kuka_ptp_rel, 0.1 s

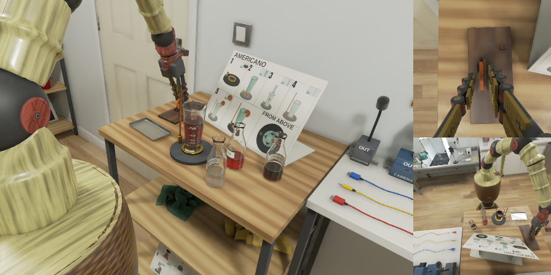R joints -25 42 15 78 -17 28 -141, 747 289 68, 34 0 -94, 0 -100 0, 24. Torso joints 258. Base. Camera -89 -466 535, 70 51 -50, 61 -79 6

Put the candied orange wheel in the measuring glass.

; hold
